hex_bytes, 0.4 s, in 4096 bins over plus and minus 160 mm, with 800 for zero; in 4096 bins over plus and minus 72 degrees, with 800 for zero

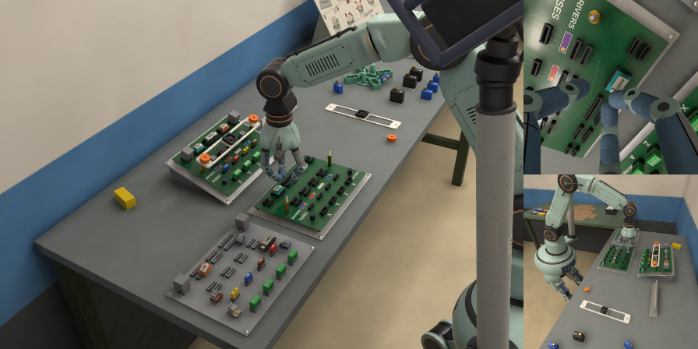R 4 755 1036, -1 100 0, -84 0 54, 15, tips 0 -32 147, 6 3 144, -7 3 146. Base. Camera 820, -3 59 81, 100 6 0

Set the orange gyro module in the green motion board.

83A8087D7800800800E82800800800800800800800800800800800800
